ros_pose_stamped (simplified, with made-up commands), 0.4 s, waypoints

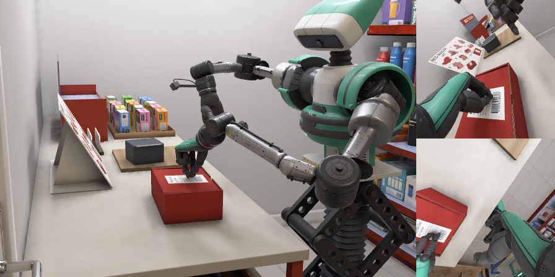R 377 -144 1068, -3 86 -50, -22 -50 -84, 47, tips 15 5 125, 15 89 126, 7 44 74, -10 40 66, -22 39 60. L 481 -3 980, 8 -19 -98, -40 89 -21, 0, tips 15 -48 122, 25 -50 125, 5 -49 124, -10 -43 56, -22 -42 51. Base. Camera 773 1298 1379, -25 -94 -22, -97 25 1
right_pose: {position: {x: 0.3766, y: -0.1437, z: 1.0680}, orientation: {x: -0.862, y: 0.091, z: 0.068, w: 0.493}}
right_gripper: {position: 0.0469}
right_thumb: {thumb_x: 0.0149, thumb_y: 0.0045, thumb_z: 0.1248}
right_index: {index_x: 0.0151, index_y: 0.0892, index_z: 0.1257}
right_middle: {middle_x: 0.0066, middle_y: 0.0437, middle_z: 0.0743}
right_ring: {ring_x: -0.0098, ring_y: 0.0404, ring_z: 0.0660}
right_little: {little_x: -0.0217, little_y: 0.0391, little_z: 0.0596}
left_pose: {position: {x: 0.4813, y: -0.0027, z: 0.9796}, orientation: {x: -0.211, y: 0.972, z: -0.101, w: 0.021}}
left_gripper: {position: 0.0000}
left_thumb: {thumb_x: 0.0151, thumb_y: -0.0477, thumb_z: 0.1220}
left_index: {index_x: 0.0246, index_y: -0.0498, index_z: 0.1250}
left_middle: {middle_x: 0.0048, middle_y: -0.0490, middle_z: 0.1242}
left_ring: {ring_x: -0.0098, ring_y: -0.0427, ring_z: 0.0564}
left_little: {little_x: -0.0218, little_y: -0.0419, little_z: 0.0511}
base: {forward: 0.0000, left: 0.0000, turn_left: 0.000}

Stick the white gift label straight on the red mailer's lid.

right_pose: {position: {x: 0.3759, y: -0.1436, z: 1.0683}, orientation: {x: -0.863, y: 0.091, z: 0.067, w: 0.493}}
right_gripper: {position: 0.0467}
right_thumb: {thumb_x: 0.0148, thumb_y: 0.0047, thumb_z: 0.1249}
right_index: {index_x: 0.0151, index_y: 0.0894, index_z: 0.1257}
right_middle: {middle_x: 0.0065, middle_y: 0.0429, middle_z: 0.0733}
right_ring: {ring_x: -0.0099, ring_y: 0.0404, ring_z: 0.0651}
right_little: {little_x: -0.0215, little_y: 0.0394, little_z: 0.0595}
left_pose: {position: {x: 0.4558, y: -0.0021, z: 0.9662}, orientation: {x: -0.214, y: 0.971, z: -0.101, w: 0.021}}
left_thumb: {thumb_x: 0.0171, thumb_y: -0.0622, thumb_z: 0.1152}
left_index: {index_x: 0.0212, index_y: -0.0399, index_z: 0.1206}
left_middle: {middle_x: 0.0052, middle_y: -0.0411, middle_z: 0.1191}
left_ring: {ring_x: -0.0106, ring_y: -0.0426, ring_z: 0.0570}
left_little: {little_x: -0.0216, little_y: -0.0413, little_z: 0.0512}
base: {forward: 0.0000, left: -0.0001, turn_left: 0.000}
